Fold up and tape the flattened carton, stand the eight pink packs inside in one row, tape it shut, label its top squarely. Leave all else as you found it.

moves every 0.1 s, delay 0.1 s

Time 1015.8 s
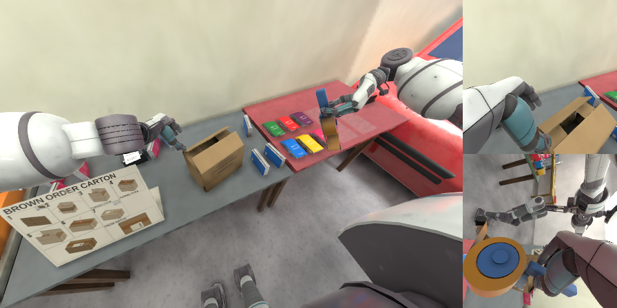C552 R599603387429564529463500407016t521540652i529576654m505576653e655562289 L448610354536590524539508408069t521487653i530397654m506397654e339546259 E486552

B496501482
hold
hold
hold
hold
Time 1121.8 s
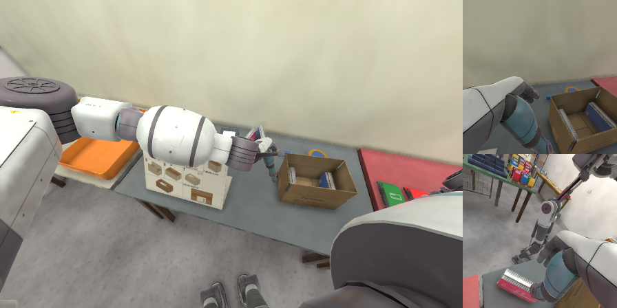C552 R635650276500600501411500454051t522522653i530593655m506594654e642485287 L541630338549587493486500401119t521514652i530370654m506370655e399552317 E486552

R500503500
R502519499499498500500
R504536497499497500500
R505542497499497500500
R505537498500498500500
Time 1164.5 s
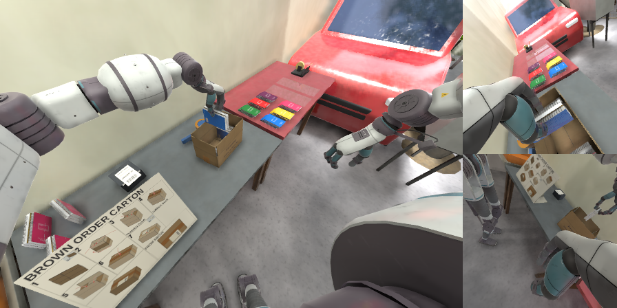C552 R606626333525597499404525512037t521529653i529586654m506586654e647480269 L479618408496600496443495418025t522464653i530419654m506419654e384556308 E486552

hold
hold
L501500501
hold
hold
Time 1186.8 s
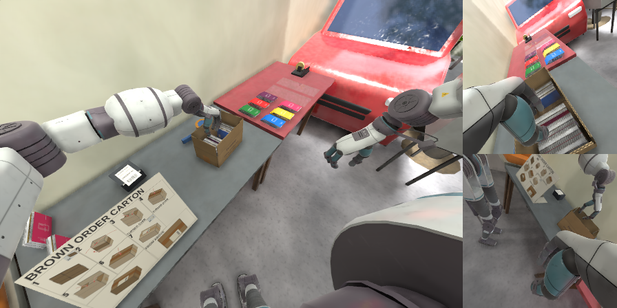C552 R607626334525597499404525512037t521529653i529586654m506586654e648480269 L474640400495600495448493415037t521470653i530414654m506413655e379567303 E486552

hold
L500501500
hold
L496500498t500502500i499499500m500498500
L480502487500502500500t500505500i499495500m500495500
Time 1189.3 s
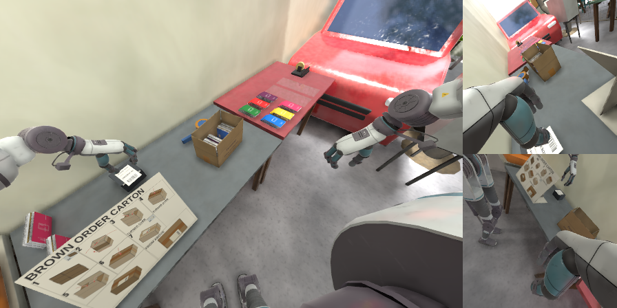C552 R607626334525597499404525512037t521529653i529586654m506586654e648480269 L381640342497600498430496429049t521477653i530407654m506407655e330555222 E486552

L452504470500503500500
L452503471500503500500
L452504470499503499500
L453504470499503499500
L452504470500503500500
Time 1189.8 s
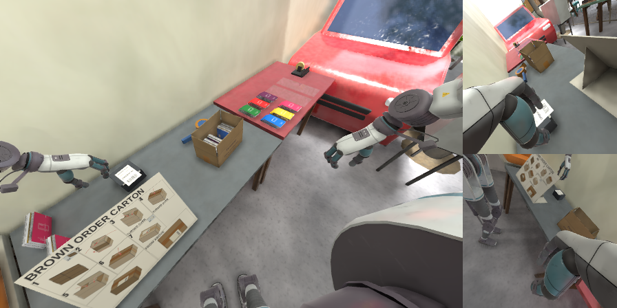C552 R607626333525597499404525512037t521529653i529586654m506586654e648480269 L356642326498600499426498433050t521477653i530407654m506407655e329552206 E486552

L452504470500503500500
L452504470500503500500
L453505470500504500500
L453504470500504500500
L452504470499503500500
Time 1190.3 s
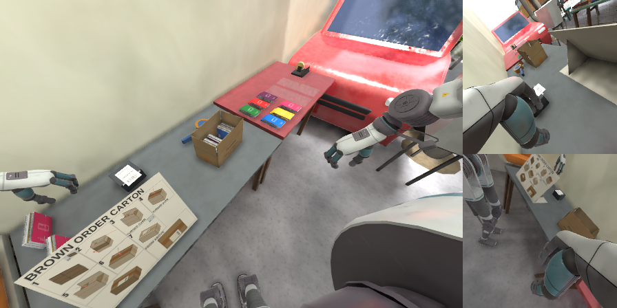C552 R607626333525597499404525512037t521529653i529586654m506586654e648480269 L331644310499600500422499438050t521477653i530407654m506407655e329549195 E486552

L452504470499503500500
L453505470500503500500
L453504470500503500500
L452504470500503500500
L456504472499503501500
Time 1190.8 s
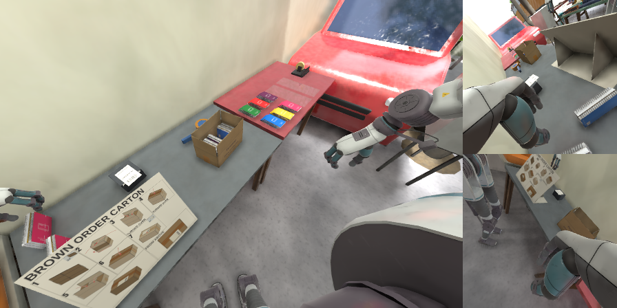C552 R607626333525597499404525512037t521529653i529586654m506586654e648480269 L306647294500600500418500442050t521477653i530407654m506407655e330548192 E486552

L472503482499502501500
hold
hold
hold
hold
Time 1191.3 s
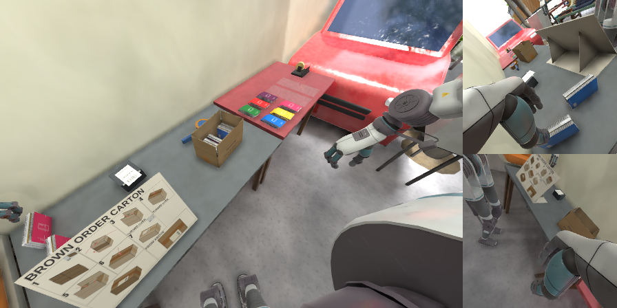C552 R607626333525597499404525512037t521529653i529586654m506586654e648480269 L293648287500600500417500445050t521477653i530407654m506407655e330550194 E486552

hold
L499520501
L498538503
L499545503
L499538503500500500500
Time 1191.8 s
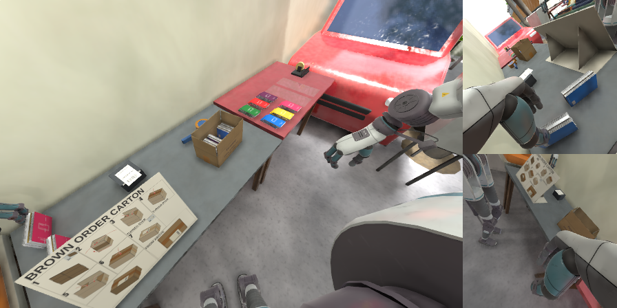C552 R607626333525597499404525512037t521529653i529586654m506586654e648480270 L293655287500600500417500445050t521477653i530407654m506407655e329553198 E486552

L500530501
L500523500
L500513499
L500505500
hold
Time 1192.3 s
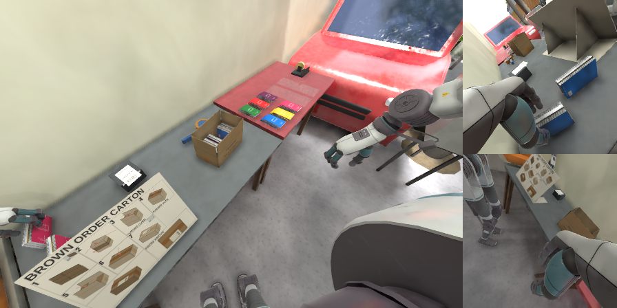C552 R607626333525597499404525512037t521529653i529586654m506586654e648480269 L293670288500600500417500445050t521477653i530407654m506407655e330560203 E486552

Lt500497500i500501500m500502500
Lt500493500i500505500m500506500
Lt500490500i500508500m500509500
Lt500489500i500511500m500511500
Lt500490500i500511500m500506500
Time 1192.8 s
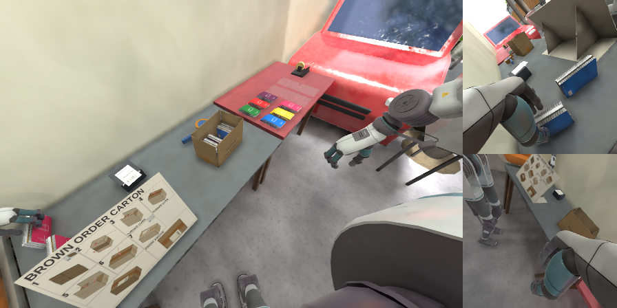C552 R607626333525597499404525512037t521529653i529586654m506586654e648480269 L293670288500600500417500445039t521471653i530411655m506412655e330560203 E486552

Lt500497500i500505500m500506500
Lt500501500i500501500m500501500
Lt501492497i500505498m500504498
Lt502483495i500510497m500506497
Lt502477493i500514496m500508497
hold
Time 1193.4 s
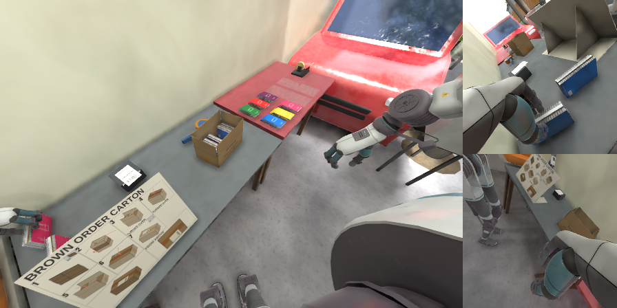C552 R607626333525597499404525512037t521529653i529586654m506586654e648480269 L293670288500600500417500445025t521465653i530420654m506419654e330560203 E486552

Lt502478493i500514496m500508497
hold
hold
L500481500
L500462500
L500447500
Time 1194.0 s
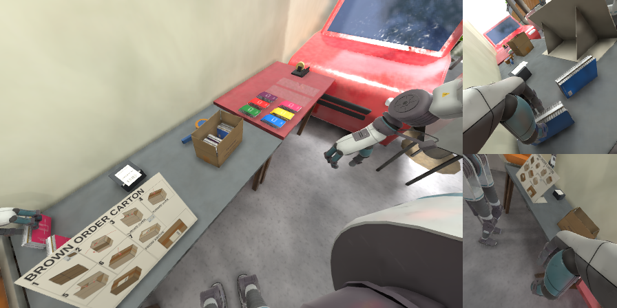C552 R607626333525597499404525512037t521529653i529586654m506586654e648480269 L293668288500600500417500445024t521464653i530420654m506419654e330559202 E486552

L503444501
L509446505
L517453513500499499500
L530467522500498499500
L540477529500497499500
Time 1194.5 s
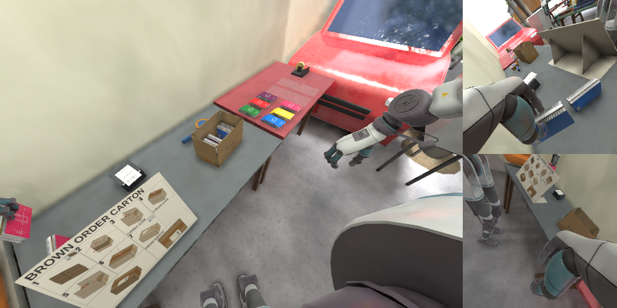C552 R607626333525597499404525512037t521529653i529586654m506586654e648480269 L297641290499600500417499444024t521464653i530420654m506420654e329548193 E486552

L546484531500497499500
L547486532500497499500
L547488532
L547488533501498500500
L547489533501497500500
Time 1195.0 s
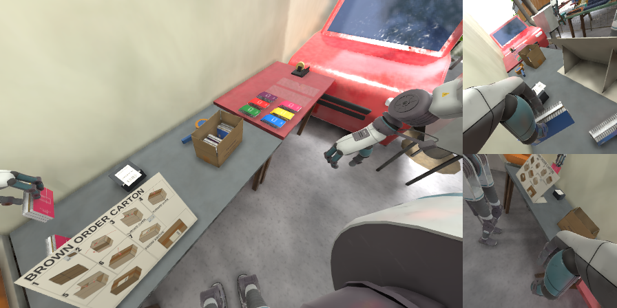C552 R607626333525597499404525512037t521529653i529586654m506586654e648480269 L320632306500600499420499440024t521464653i530420654m506420654e329547193 E486552

L548489533500497499500e499503513
L548490532500497499500e498501518
L547490533501497500500e499504518
L547492532500497500500e499508521
L547490532501497499500e500508523
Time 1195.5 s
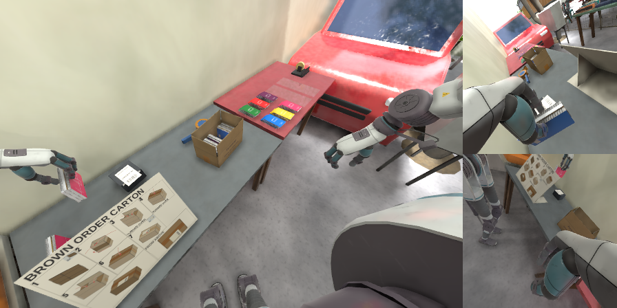C552 R607626333525597499404525512037t521529653i529586654m506586654e648480269 L347627325499600499423499436024t521464653i530420654m506419654e329550203 E486552

L548493532500497499500e500508527
L547490533501497500500e501507529
L547492532500498500500e502508532
L548492532501498500500e503508534
L548492533501497500500e504507536
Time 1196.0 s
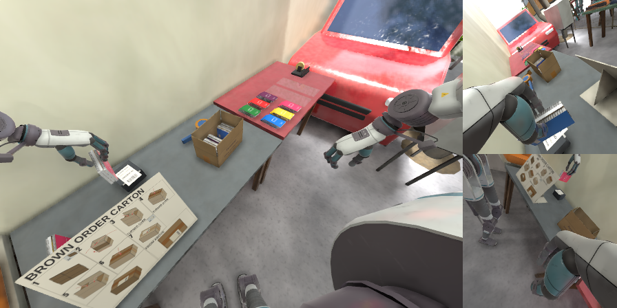C552 R607626333525597499404525512037t521529653i529586654m506586654e648480269 L369623340499600499427499432024t521464653i530420654m506419654e329554216 E486552

L548494532500497500500e505507537
L547492533500497500500e507507540
L547493533501497500500e509506541
L548493533501497500500e511506542
L548492532501497500500e514505542
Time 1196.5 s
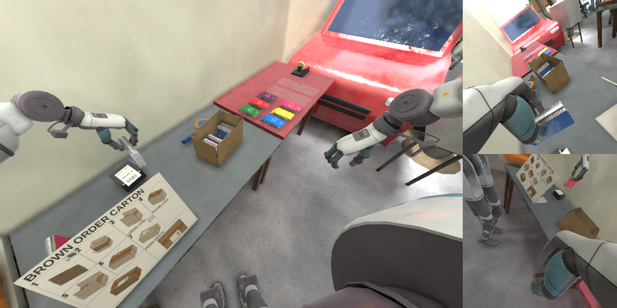C552 R607626333525597499404525512037t521529653i529586654m506586654e648480269 L394619357499600498430498428024t521464653i530420654m506419654e333557236 E486552

L548494532500497500500e516504544
L547494532e518503544
L547496532500498500500e519504545
L547494533501497500500e521502544
L548495533501497500500e524502544
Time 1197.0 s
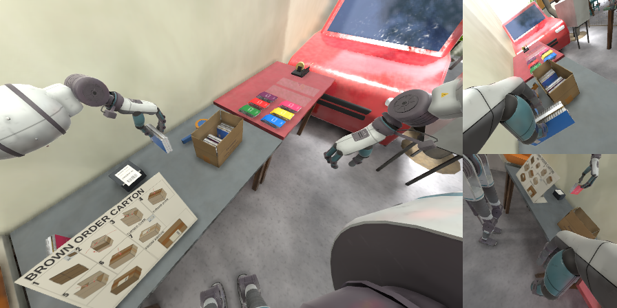C552 R607626333525597499404525512037t521529653i529586654m506586654e648480269 L419616374499600498434498425024t521464653i530420654m506419654e342559260 E486552

L548493533501497500500e527501543
L548495532501497500500e529501542
L548497532500497500500e531501541
L547497532500497500500e534500541
L547496533501497500500e536499539
